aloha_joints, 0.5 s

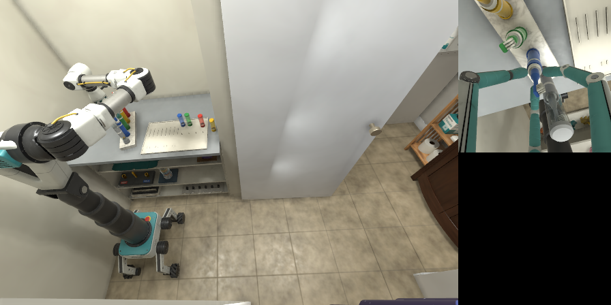R joints 84 28 -90 112 85 -91 -139, 502 -21 194, -3 -3 -100, -73 -68 4, 26, tips 0 -19 199, 18 11 199, -16 10 199. Torso joints 486. Base. Camera -407 -776 998, 59 7 -81, -2 -100 -9
[1.458, 0.488, -1.570, 1.960, 1.477, -1.591, -2.419, 0.15, 0.000, -0.019, 0.199, 0.018, 0.011, 0.199, -0.016, 0.010, 0.199, 0.486, 0.000, 0.000, 0.000]

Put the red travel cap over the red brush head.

[1.533, 0.500, -1.513, 1.972, 1.577, -1.650, -2.393, 0.26, 0.000, -0.029, 0.199, 0.026, 0.014, 0.199, -0.025, 0.014, 0.199, 0.486, 0.000, 0.000, 0.000]
